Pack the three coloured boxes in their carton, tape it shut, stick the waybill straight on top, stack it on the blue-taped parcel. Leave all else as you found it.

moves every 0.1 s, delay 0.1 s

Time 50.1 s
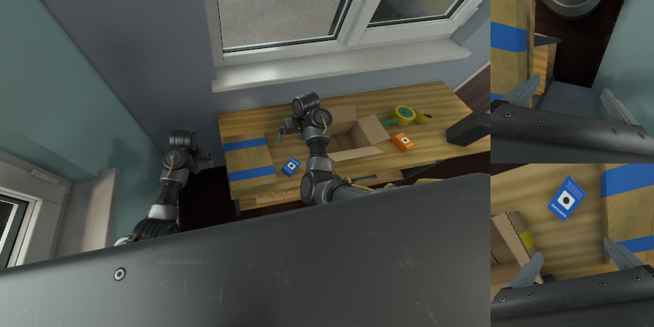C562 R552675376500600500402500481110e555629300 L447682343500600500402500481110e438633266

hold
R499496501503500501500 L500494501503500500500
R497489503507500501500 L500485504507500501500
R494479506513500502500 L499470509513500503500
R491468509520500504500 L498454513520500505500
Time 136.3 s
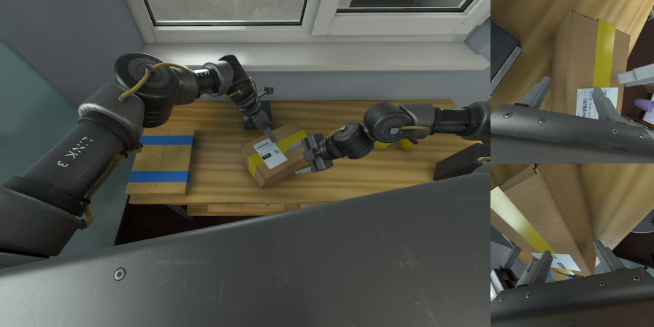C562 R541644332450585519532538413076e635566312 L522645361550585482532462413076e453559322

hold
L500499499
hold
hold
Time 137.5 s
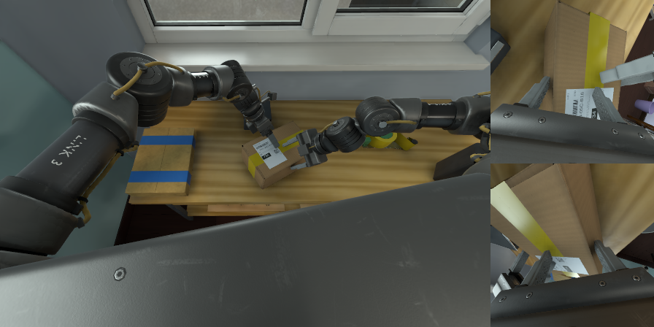C562 R538646338450585517533537413077e632567316 L524646356550585483533464413078e450559323

R497495505 L503496494
R497489505 L504490494
R497480505 L504481494
R498473504 L504474494
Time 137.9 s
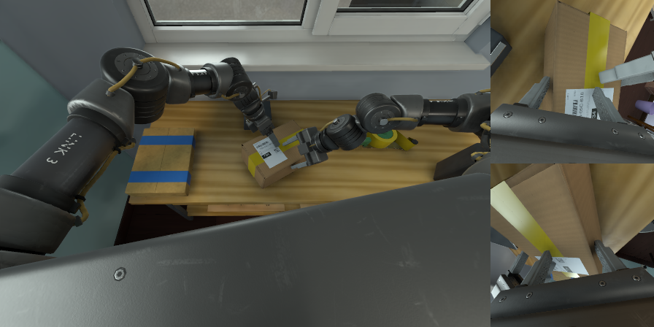C562 R538644337451585517533536413077e631566316 L524643355549585484533464413078e449557323

R497466504e502480503 L504467494
R497462504 L503463494
R497462505 L503463494
R497464504 L504466494
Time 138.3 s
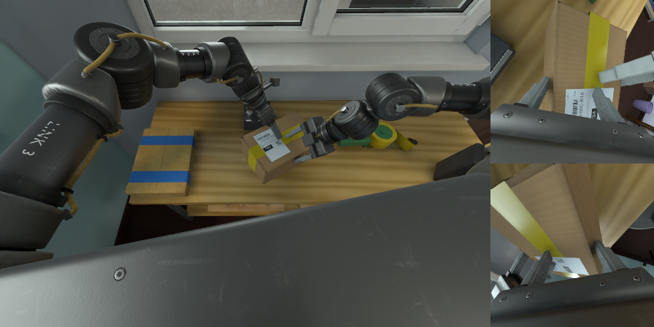C562 R538631338451585517533536413077e632559317 L524630355549586484534464413078e446549324

R497472504 L504474494
R498482504 L504484494
L504492494
R498496505
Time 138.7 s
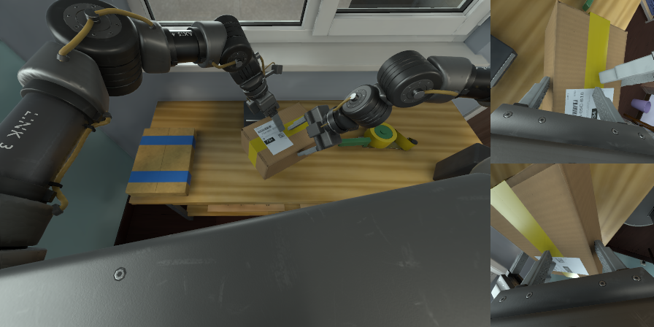C562 R538621338451585517533536413077e633553318 L525621355549586484534464413078e444541325

hold
hold
R492498504502500501500 L498499493498500498500
R485498504502498501500 L490499493498498498500
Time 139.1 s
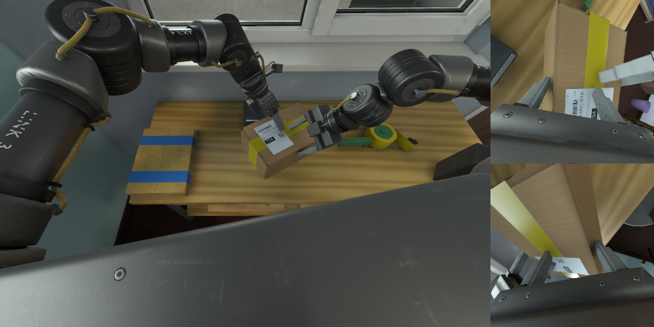C562 R538621338451585517533536413077e632553318 L524621355549585484534464413078e444541325

R473498506502495501500 L477500493498495499500
R463498506502492502500 L464500492498492499500
R453497506502489502500e462500532 L453500490498489498500
R446497506502487501500 L447499489498487498500
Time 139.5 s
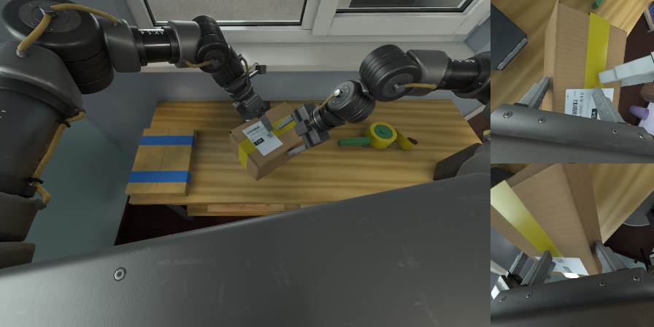C562 R527621338449585511542536417077e625554325 L512621354551586490543464417078e431541325

R444497506502486501500 L445499489498487498500e436500488
R443497506502486502500 L445499488498487498500
R444498506502487502500 L446500489498487498500
R443498505502487502500 L446499489498487498500
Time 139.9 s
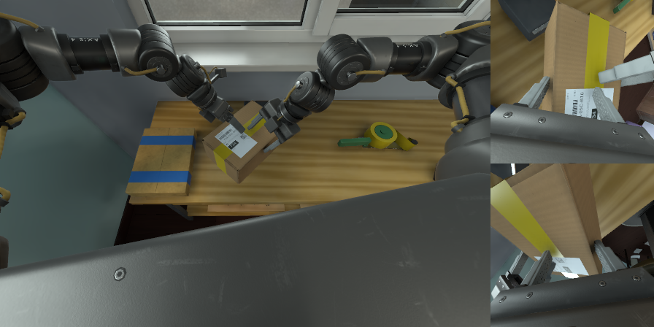C562 R506621339448586500559536428078e605553339 L487621352552585501560464428078e404541320

R442497505502486502500 L447499489498487498500
R441497506502486503500 L446499489498487498500
R441498506502486503500e445498512 L447500489499487498500
R441498505502486502500 L447500490499486498500e456501465
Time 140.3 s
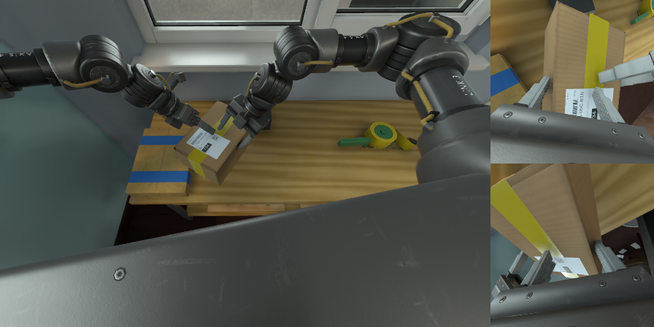C562 R484621341449585489573536442078e583554347 L463621349551585512573464442078e381541309

R441497505502487502500 L448499490498486498500e460500464
R440497505501487503500 L448499490498487498500e463499463
R440498505501486503500 L449499490499487498500
R440498505501486503500 L449499491499487498500
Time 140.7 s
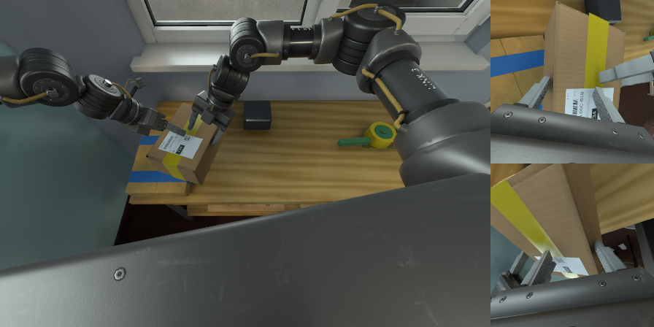C562 R461621342453585478584536459078e558552350 L439621346547585522584464459078e364541294

R439498504501486503500 L450500491499487498500
R439498504502487502500 L450500492500486498500
R442502503502488502500 L454503492500487498500
R449507502501489503500 L460507493500489498500
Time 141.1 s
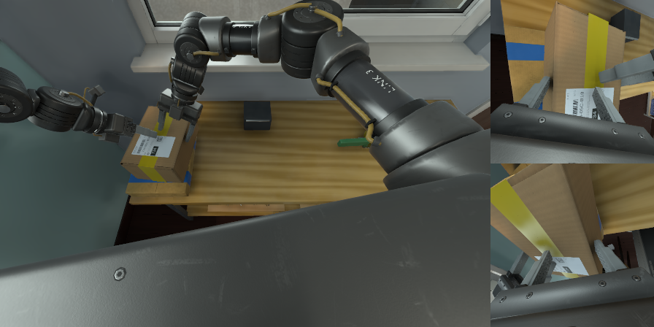C562 R438621344459585468591535477077e528548344 L416621343541585532591464478078e351542277

R466515501501493503500 L478515496500494498500
R483522501 L495523499e498510498
R494522501 L505523500
R497518501 L508518501
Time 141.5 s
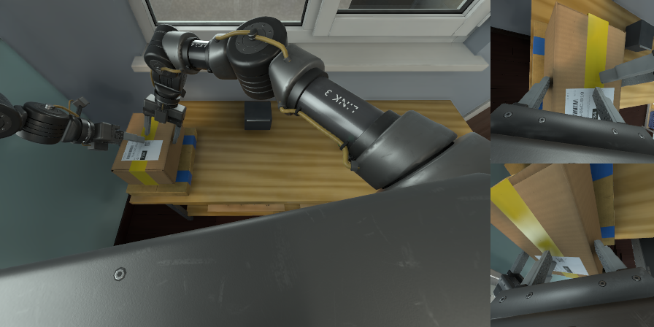C562 R428628345462585465592536486078e507550332 L406629342538585536592464486078e348545269

R496514500 L507513500
R494511498 L505510499
R494506497 L505506499
hold
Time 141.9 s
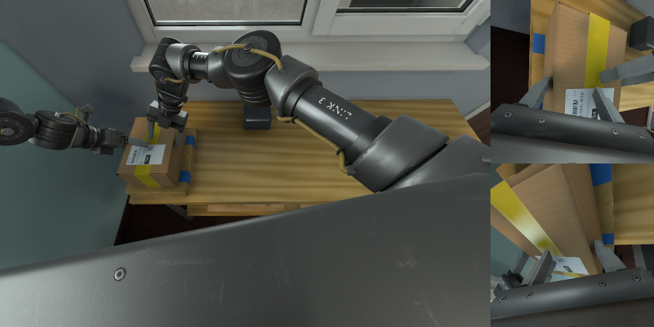C562 R428634345461585465592536486077e505555331 L406634342538585536592465486078e348548270

R495501500
L506501500499501497500
hold
hold
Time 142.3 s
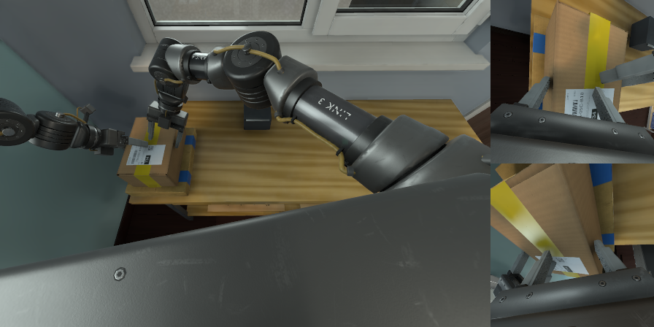C562 R428634345461585465592536486077e504555331 L406634342538585536593465487078e348549270

R502500500 L500500499
R509498500 L494499499
R515489500 L488495500
R516478501 L486488500
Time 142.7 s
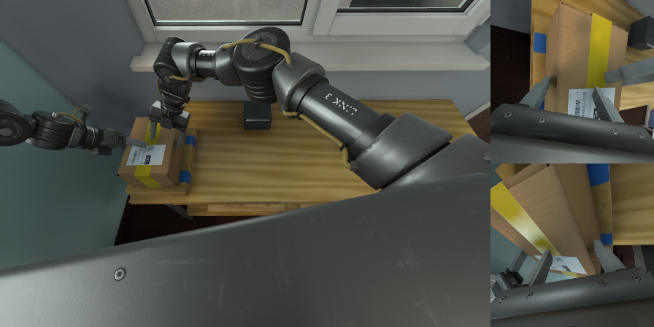C562 R430633344460585465592537485076e508555333 L404634341540585535592463486076e347549269

R517466505 L490472500
R520463510500501500534 L494459497500500500534
R533471522500505500500 L492456485
R546485531500510500500 L487463472
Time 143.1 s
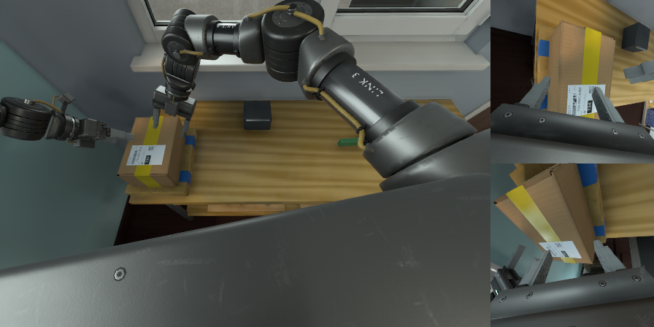C562 R438620348459585467591538484076e520547341 L400621341540584535591462486076e346544264

R552492534499514500500e560497520 L485468465e489488459
R549494532499515500500e556499516 L485472466e491491460
R537495525500512500500e542499509 L488480473
R522497516500507500500e525500505 L492489483
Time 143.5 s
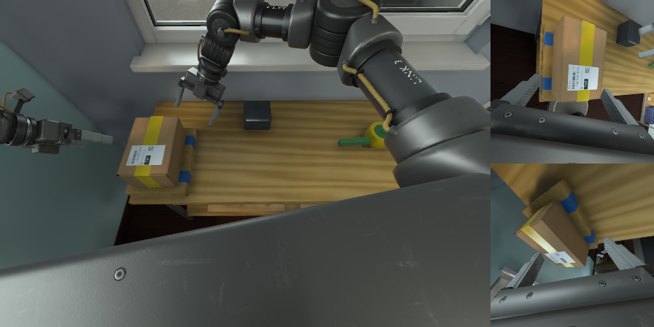C562 R458616362453585475586538466110e543545349 L393608327540584536592463486110e341539248

R510500508500503500500e512500502 L495495493e499501493
Le500498499
L500500501
hold
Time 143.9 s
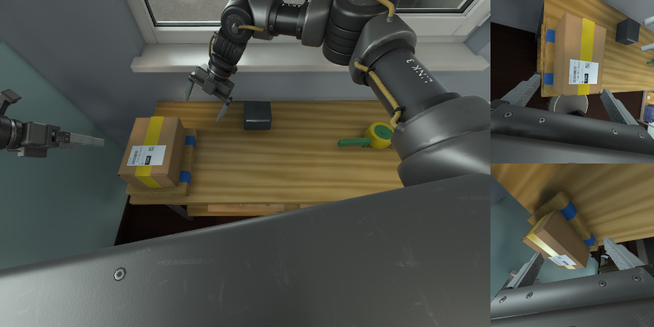C562 R463616365452585477585538463110e550546350 L392606324540585535591462486110e340540243

hold
hold
R500499499
L501499500
hold
